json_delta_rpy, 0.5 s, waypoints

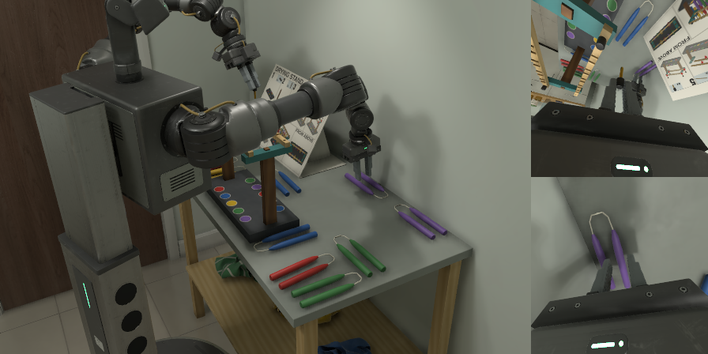R 676 -233 63, 12 -3 -99, -95 29 -12, 28. L 505 69 337, 3 -52 -86, 100 6 0, 13. Base. Camera -570 -1146 904, 59 65 -48, 72 -69 -4

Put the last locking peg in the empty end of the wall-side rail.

{"right": {"position": {"x": -0.1, "y": 0.0, "z": 0.1}}, "left": {"position": {"x": -78.6, "y": -175.5, "z": 48.6}, "rotation": {"roll": -0.1, "pitch": -0.2, "yaw": -17.9}, "grip": 0.00}}
